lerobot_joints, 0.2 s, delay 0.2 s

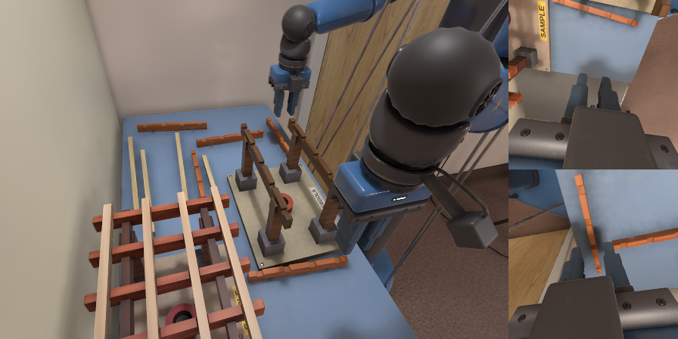R joints -19 -37 122 0 -85 -71, 194 -175 880, 0 0 -100, 100 1 0, 29. L joints 21 -17 129 0 -112 -112, 300 299 982, 0 0 -100, -100 2 0, 18. Torso joints 816. Base. Camera 515 464 1299, -27 -69 -68, -95 30 8
{"right_j1.pos": -19.4, "right_j2.pos": -37.4, "right_j3.pos": 122.0, "right_j4.pos": 0.2, "right_j5.pos": -84.6, "right_j6.pos": -71.4, "right_grip.pos": 31, "left_j1.pos": 20.8, "left_j2.pos": -17.3, "left_j3.pos": 128.9, "left_j4.pos": 0.0, "left_j5.pos": -111.8, "left_j6.pos": -111.8, "left_grip.pos": 19, "t1.pos": 816.4, "forward.pos": 0.0, "left.pos": 0.0, "turn_left.pos": 0.0}

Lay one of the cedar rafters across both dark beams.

{"right_j1.pos": -15.3, "right_j2.pos": -36.1, "right_j3.pos": 109.9, "right_j4.pos": 0.0, "right_j5.pos": -73.7, "right_j6.pos": -75.8, "right_grip.pos": 31, "left_j1.pos": 20.9, "left_j2.pos": -17.4, "left_j3.pos": 128.9, "left_j4.pos": 0.0, "left_j5.pos": -111.8, "left_j6.pos": -111.8, "left_grip.pos": 19, "t1.pos": 816.4, "forward.pos": 0.1, "left.pos": 0.0, "turn_left.pos": 0.0}
